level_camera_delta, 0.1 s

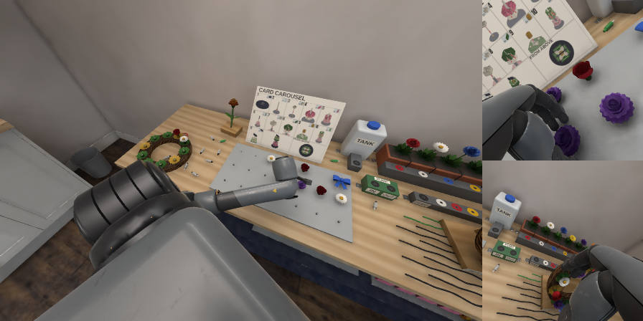R 552 229 35, 0 100 0, 71 0 71, 96, tips 17 -13 122, 29 106 123, 6 107 125, -18 107 121. L 192 609 410, 0 100 0, -35 0 -94, 47, tips 17 -15 123, 26 -79 125, 6 -79 124, -13 -40 66. Base. Head 45 50. Camera 649, 0 76 64, 100 0 0

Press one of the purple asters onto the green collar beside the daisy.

R500500500t500500500 L500500500500500500492t500494500i500505500m500506500r500500500 B500500500 E500500
